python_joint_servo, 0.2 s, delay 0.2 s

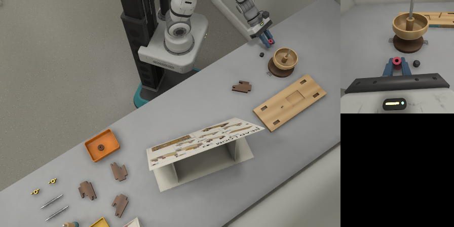R joints -28 13 143 -109 43 -29, 505 75 894, 75 -33 -57, -40 -92 1, 20. Torso joints 391. Camera 422 -853 2078, -19 33 -93, 93 36 -6
arm.servo_j([-0.493, 0.225, 2.489, -1.903, 0.756, -0.504])
arm.gripper.move(0.020)
torso.move(0.391)

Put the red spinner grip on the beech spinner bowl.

arm.servo_j([-0.385, 0.072, 2.402, -1.731, 0.642, -0.845])
arm.gripper.move(0.000)
